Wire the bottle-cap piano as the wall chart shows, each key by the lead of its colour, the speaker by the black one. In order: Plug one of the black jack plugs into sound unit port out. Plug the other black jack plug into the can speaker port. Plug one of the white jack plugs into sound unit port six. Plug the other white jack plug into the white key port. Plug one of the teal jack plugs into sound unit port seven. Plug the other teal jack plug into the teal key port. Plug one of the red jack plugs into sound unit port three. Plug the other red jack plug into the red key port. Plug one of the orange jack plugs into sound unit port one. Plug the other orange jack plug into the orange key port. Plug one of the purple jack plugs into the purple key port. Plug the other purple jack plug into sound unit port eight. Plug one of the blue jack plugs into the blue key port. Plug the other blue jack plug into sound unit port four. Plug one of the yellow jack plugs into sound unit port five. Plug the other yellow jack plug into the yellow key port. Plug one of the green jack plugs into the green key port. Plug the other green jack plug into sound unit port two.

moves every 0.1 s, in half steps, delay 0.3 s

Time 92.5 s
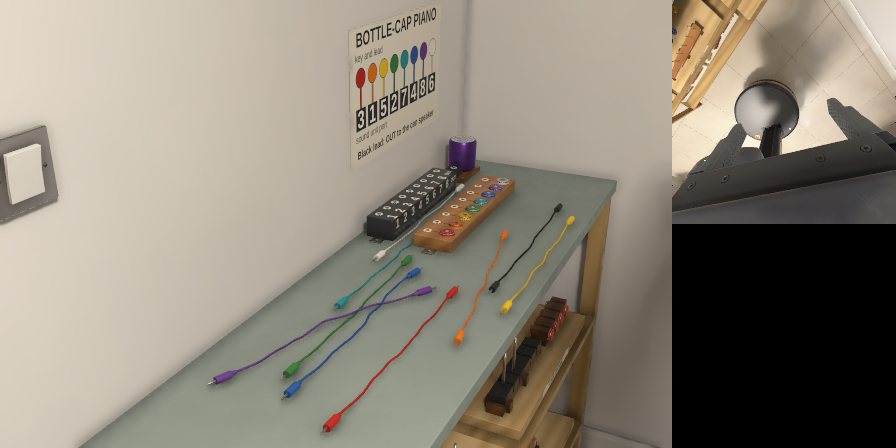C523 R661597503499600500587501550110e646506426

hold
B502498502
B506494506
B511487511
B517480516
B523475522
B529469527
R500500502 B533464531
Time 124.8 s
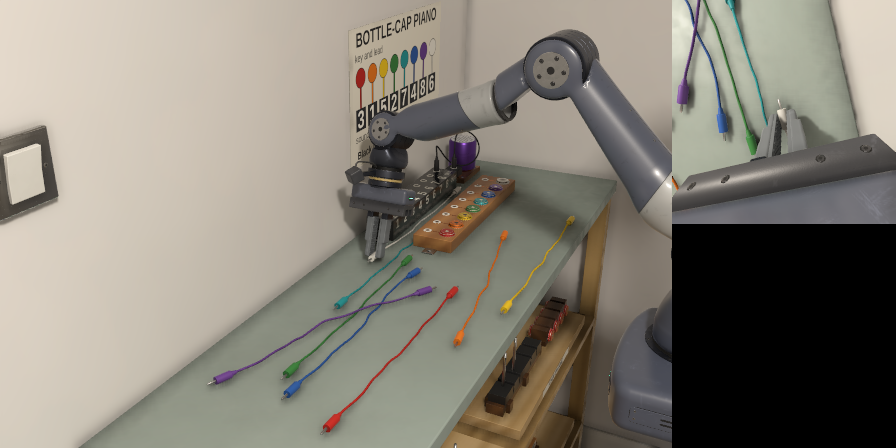C523 R514658574484594470413501549011e588565552

R451498419
R449498418
R451496421
R451498419
R451496419
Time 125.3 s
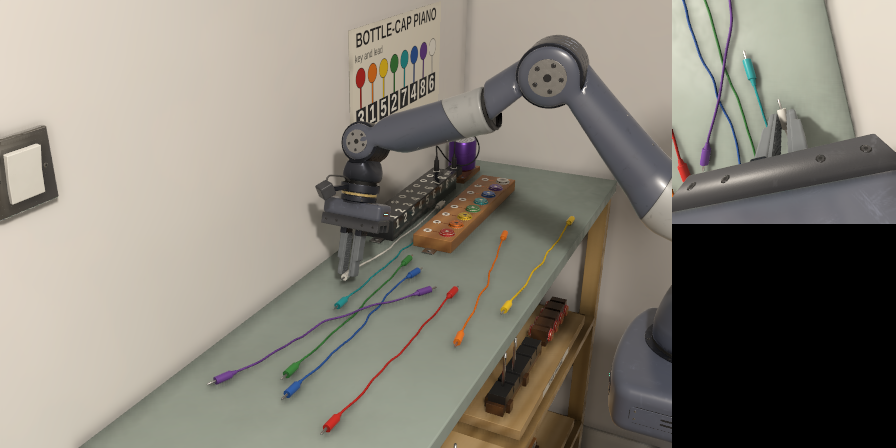C523 R501657552484594470413500549011e583565542

R451498421
R451496421
R451498421
R451498421
R454500423
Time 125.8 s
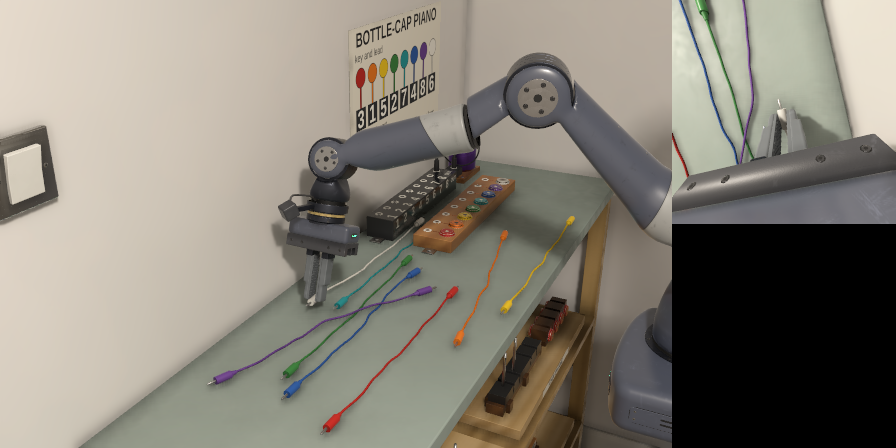C523 R487657530484594470413501549011e575570532

R459502432
R463504440
R469508449
R476510456500500502510
R487506475
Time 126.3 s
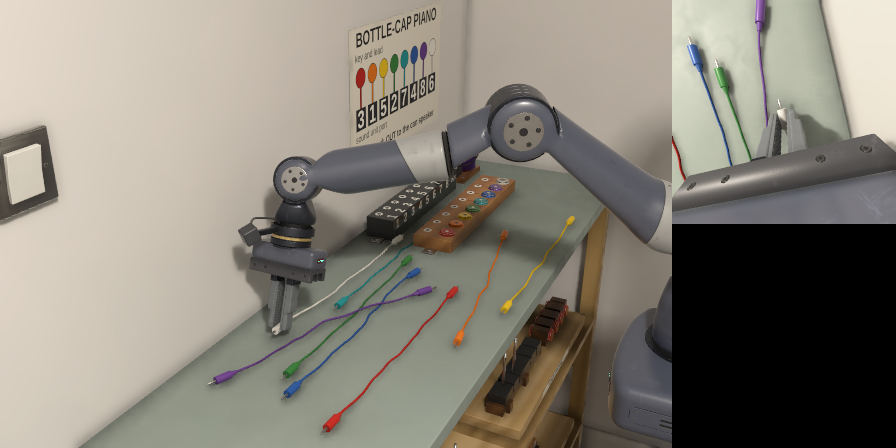C523 R474657509484594470413501549011e566579522

hold
hold
R504494503
R506476509
R511462516
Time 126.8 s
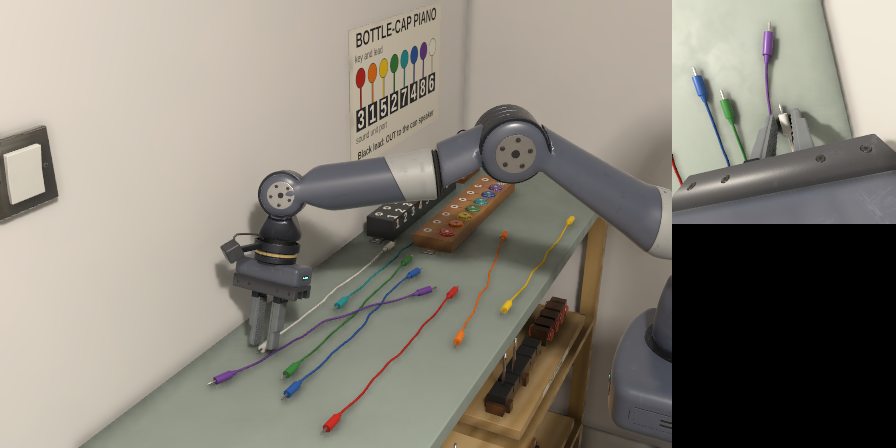C523 R470659501483594470413500549021e562586518

R509470514
hold
hold
R522496531514500493500
R544494564526502485500
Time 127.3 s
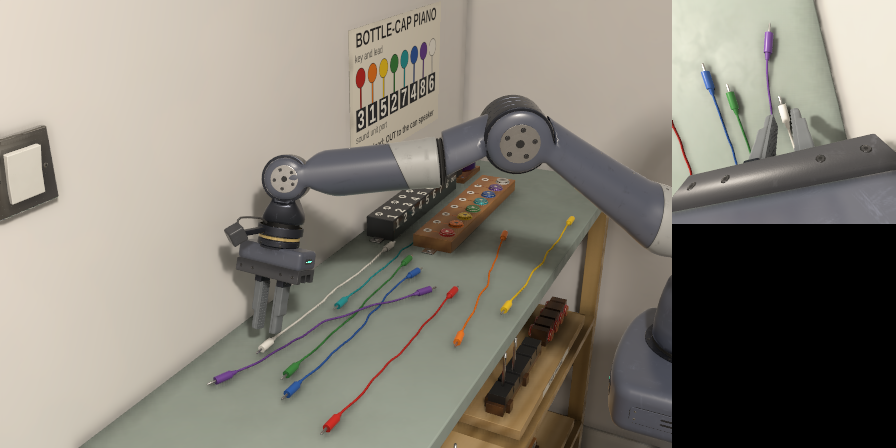C523 R471654504483594470413500549021e564582519

R552490578530502482500
R551492580531500480500
R551492580532500482500
R551492580532500482500
R552490578530500482500
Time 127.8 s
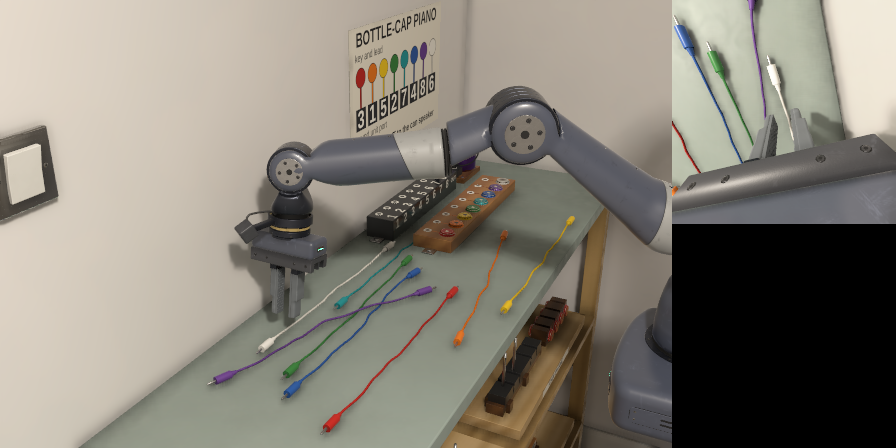C523 R479653517493599488413500550021e566579520

R552492578531502480500
R552492578533502480500
R552492578532500482500
R552492578532500482500
R552492578533500480500
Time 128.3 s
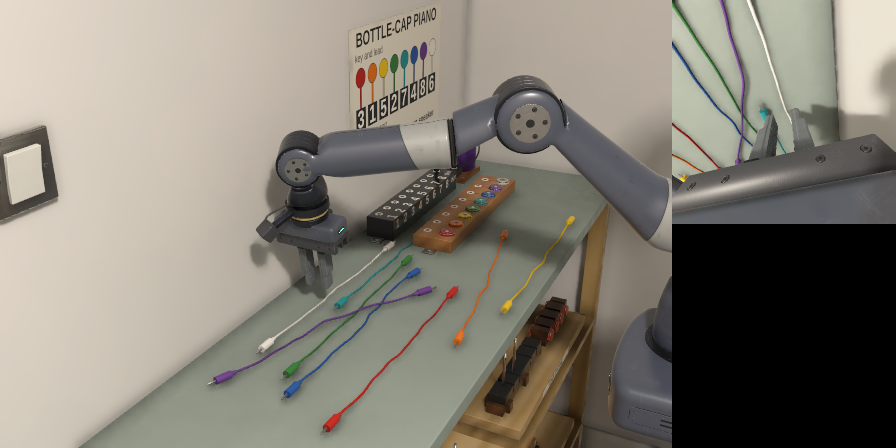C523 R492652538511598516414501550021e568576522

R552494578531500480500
R550494577530500482500
R550494575532500482500
R552494576533500480500
R550492575533502480500
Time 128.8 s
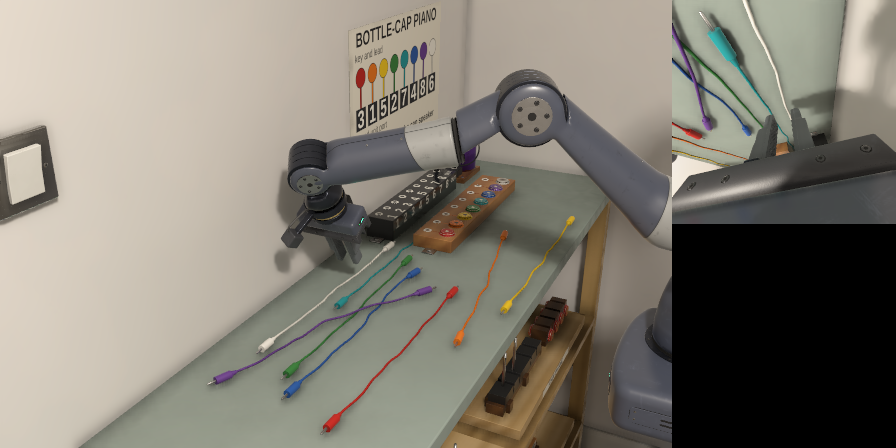C523 R505650559526586544414501551021e570574524

R545492568530502484500
R530494543518500489500
R511496515
hold
hold
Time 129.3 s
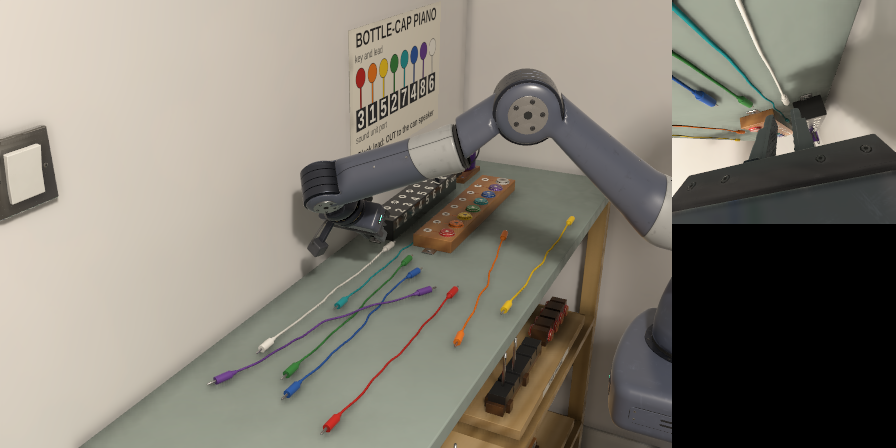C523 R517649579539565565414500552021e570575528

R513514519
R523530537500502500500
R527534540
R522532531
R518528524
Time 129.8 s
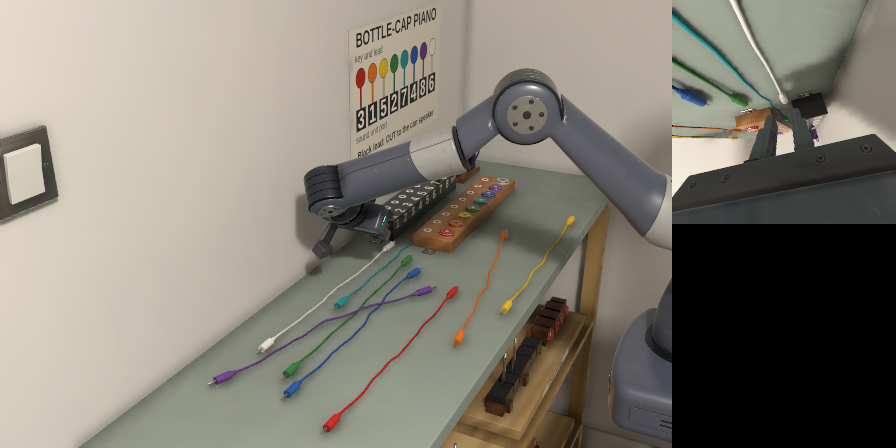C523 R519651582540564566414500552021e570575529

R513524517
R506514509
hold
hold
R502496500500502502479
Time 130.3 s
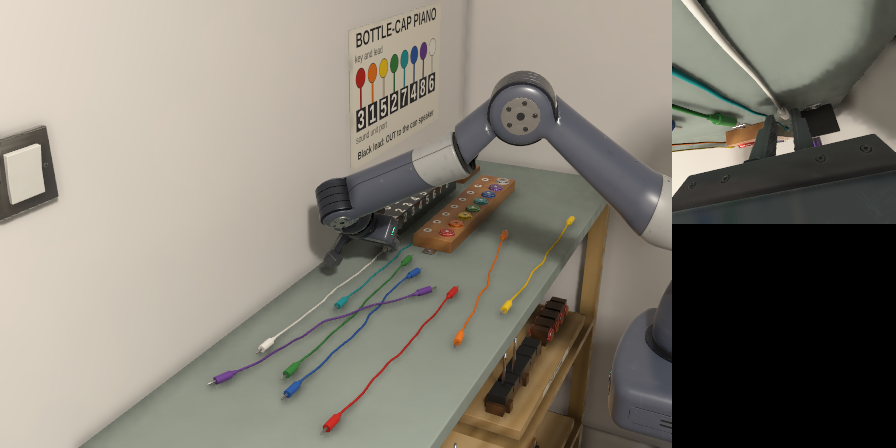C523 R523659589540564565415500552021e570577534

hold
R504498501500500500500
hold
hold
hold
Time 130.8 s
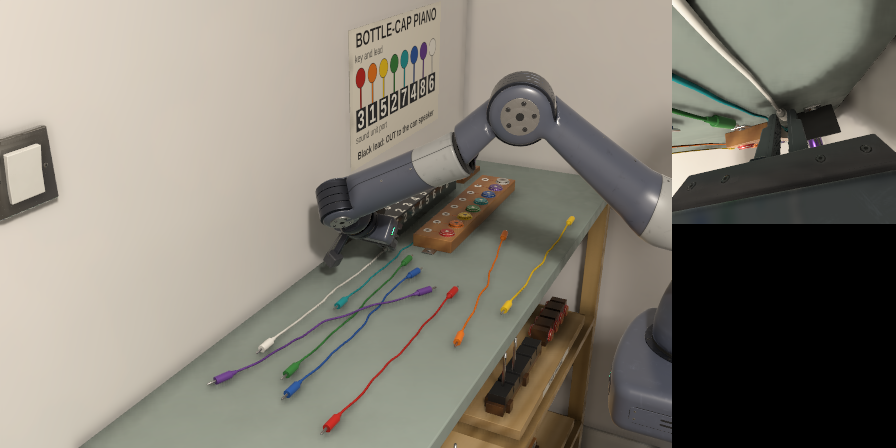C523 R523659590540564565415500553011e570577534

R507478506498506508500
R516458513497510516500
R523452519494514521500
R526456524493518525500
R531460529493520527500
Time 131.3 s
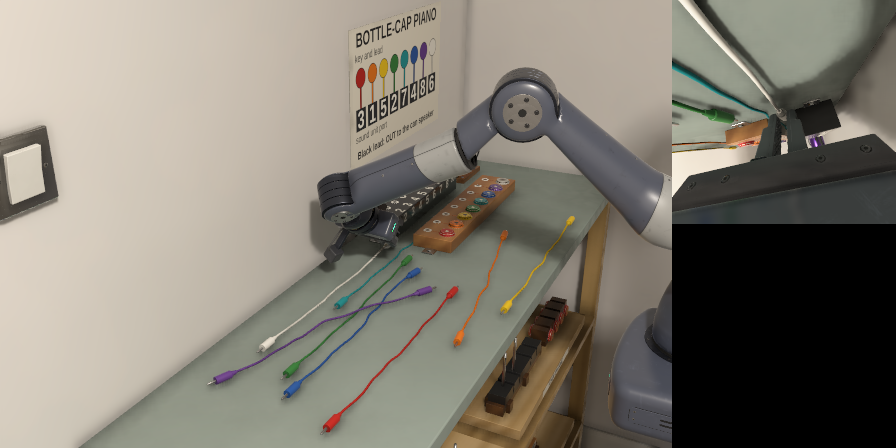C523 R524656591540566564417497555010e571576535

R534464531494522529500
R536468534494522529500
R538470534492520529500
R538472536492520529500
R538472536494522529500
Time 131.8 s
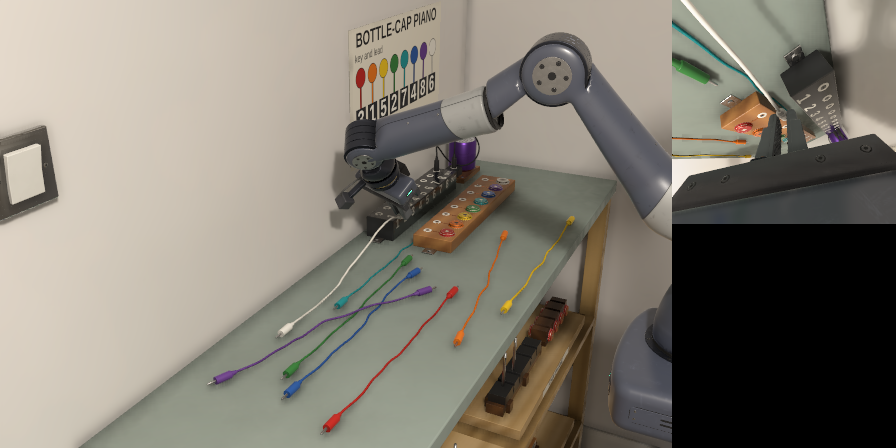C523 R531645598532579552431482570010e583564539

R538474536494522529500
R537472538494520531500
R537472538494520529500
R537470538492522529500
R535470538492522529500
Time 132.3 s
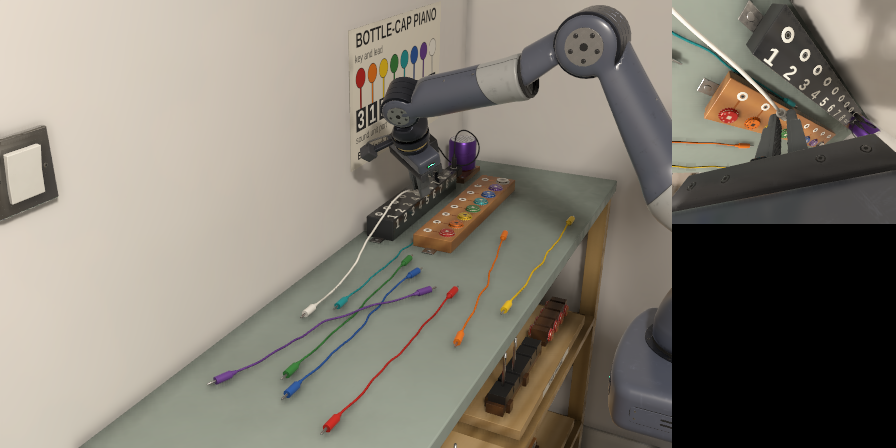C523 R541638608517589541453471583010e597555543

R535470538494520529500
R536472536494520529500
R537472538494520529500
R535470538494522529500
R533470539492522529500
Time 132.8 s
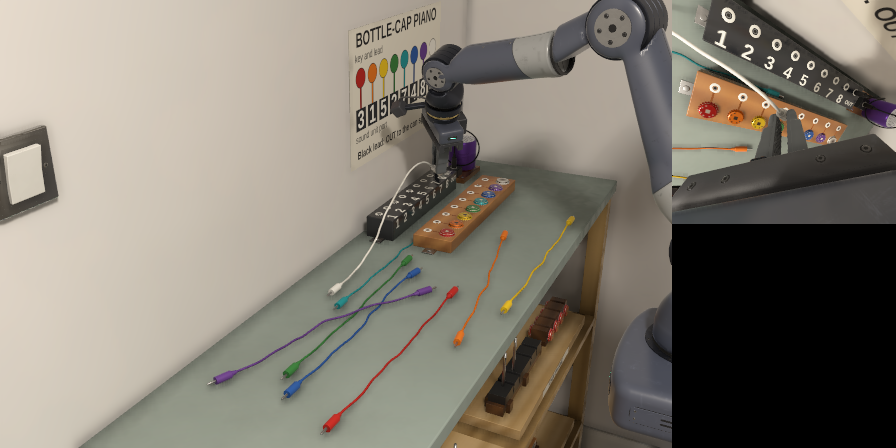C523 R550630619499594533480467592010e609549546

R523476539492520529500
R508486540494520529500
R489496543494522529500
R475504544494522529500
R465512544494520531500
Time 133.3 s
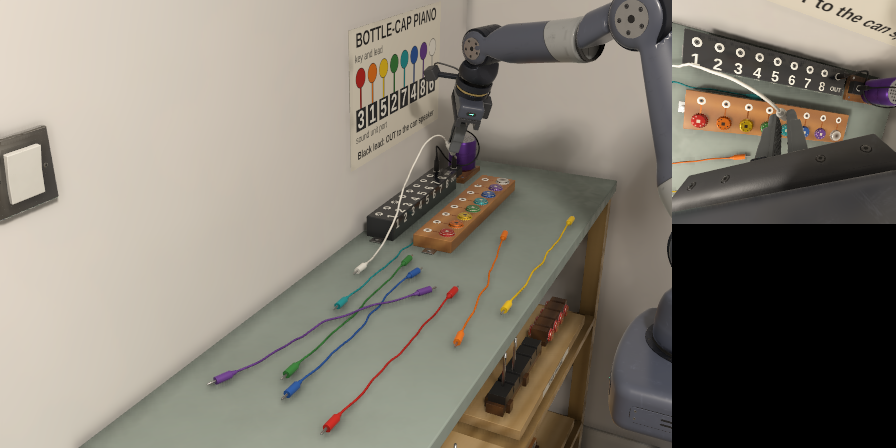C523 R558623630478593528507473596010e619546548

R461518541494520531500
R462524537494520529500
R465532530496520530500
R471540521496520528500
R477548514495518525500
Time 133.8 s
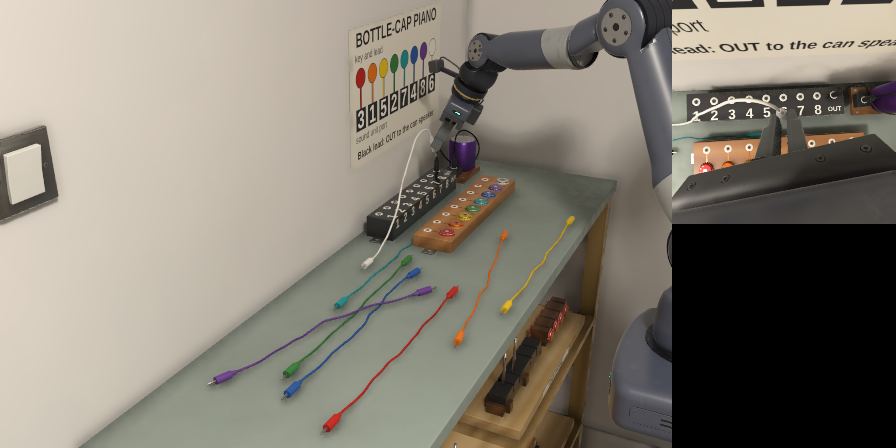C523 R549626642459587528533485593010e617551556

R484550507496512518500
R491548504498508512500
R496530501
hold
hold
